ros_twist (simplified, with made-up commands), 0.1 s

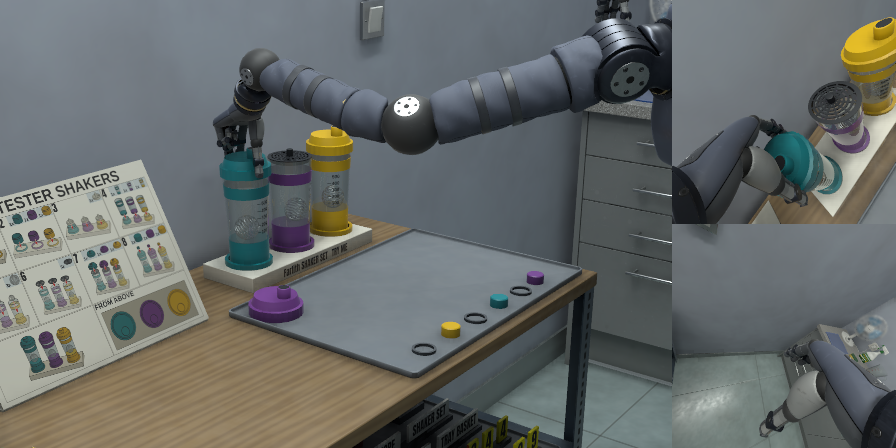R 588 -32 449, 0 0 -100, 100 0 0, 96, tips 15 -12 123, 21 106 124, 4 106 125, -13 107 122, -28 104 102. L 465 751 224, 0 0 -100, -96 -28 -1, 89, tips 16 6 125, 24 -97 126, 6 -98 126, -10 -43 56, -22 -42 50. Base. Camera -1439 1007 738, 93 -21 -31, -22 -98 0

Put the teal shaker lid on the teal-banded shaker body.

right_twist: {linear: {x: 0.000, y: 0.000, z: 0.000}, angular: {x: 0.00, y: 0.00, z: 0.00}}
right_gripper: {position: 0.096}
right_thumb: {thumb_x: 0.000, thumb_y: 0.000, thumb_z: 0.000}
right_index: {index_x: 0.000, index_y: 0.000, index_z: 0.000}
right_middle: {middle_x: 0.000, middle_y: 0.000, middle_z: 0.000}
right_ring: {ring_x: 0.000, ring_y: 0.000, ring_z: 0.000}
right_little: {little_x: 0.000, little_y: 0.000, little_z: 0.000}
left_twist: {linear: {x: -0.001, y: 0.006, z: 0.000}, angular: {x: 0.05, y: 0.05, z: -1.04}}
left_gripper: {position: 0.073}
left_thumb: {thumb_x: 0.010, thumb_y: 0.031, thumb_z: 0.010}
left_index: {index_x: 0.011, index_y: -0.023, index_z: -0.005}
left_middle: {middle_x: -0.005, middle_y: -0.019, middle_z: -0.006}
left_ring: {ring_x: 0.000, ring_y: 0.000, ring_z: 0.000}
left_little: {little_x: 0.000, little_y: 0.000, little_z: 0.000}
cmd_vel: {linear: {x: 0.000, y: 0.000}, angular: {z: 0.00}}
